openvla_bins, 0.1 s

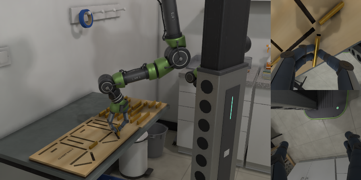R 436 133 1729, 20 97 11, -65 4 76, 126, tips 0 -75 146, 12 74 147, -12 74 147. L -87 186 1413, -10 95 29, 94 0 34, 4, tips 0 11 144, 12 -10 146, -12 -10 146. Base. Camera 1484, -1 -95 -32

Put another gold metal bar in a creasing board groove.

128 128 128 128 128 128 255 128 128 128 128 128 128 128 128 128 128 130 129 128 127 129 0 128 128 128 128 128 128 128 128 128 128 128 128
